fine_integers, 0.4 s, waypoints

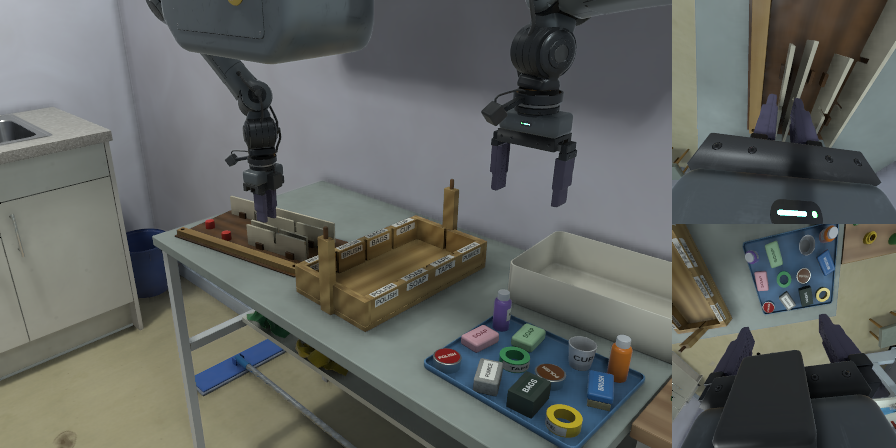R 260 -294 337, 0 0 -100, 0 -100 0, 94. L 235 387 103, 0 0 -100, 98 21 0, 22. Base. Camera -539 -743 666, 61 69 -40, 74 -67 -3
25952,-29361,33731,31408,-7,-3,9400,23459,38708,10280,-19721,-24428,-42,2196,0,0,0

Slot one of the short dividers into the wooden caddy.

25962,-29379,33746,31408,-3,-1,9400,24537,33425,6229,-19723,-24416,-38,1196,-1,-9,-1
